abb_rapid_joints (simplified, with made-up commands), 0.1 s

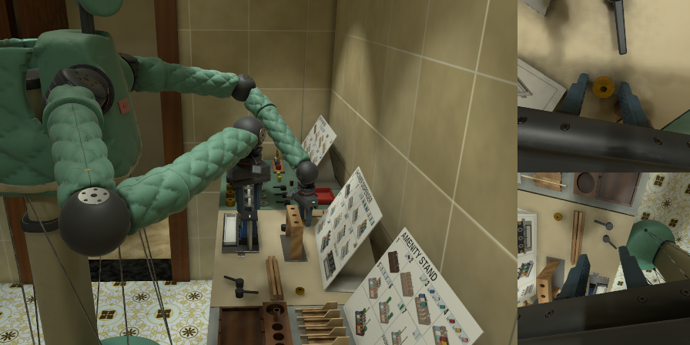R joints 55 70 -60 135 -101 95 126, 541 -323 312, 0 0 -100, -90 -43 0, 41. L joints 79 35 -115 90 80 -59 82, 778 174 14, 0 0 -100, -38 92 0, 42. Torso joints 842. Base. Camera 516 -1446 835, 4 93 -35, 100 -4 1
T_ROB_R: MoveAbsJ [55.3,69.9,-60.4,134.8,-101.0,95.3,125.9], v10, fine, tool0;
T_ROB_R: g_MoveTo 40.9;
T_ROB_L: MoveAbsJ [79.2,34.9,-114.8,89.6,79.5,-59.0,82.3], v10, fine, tool0;
T_ROB_L: g_MoveTo 42.3;
Set_torso [841.8];
Set_base [0.0,0.0,0.0];

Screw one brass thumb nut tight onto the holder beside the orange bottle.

T_ROB_L: MoveAbsJ [79.2,34.8,-114.8,89.6,79.6,-59.1,82.3], v10, fine, tool0;
T_ROB_L: g_MoveTo 2.3;
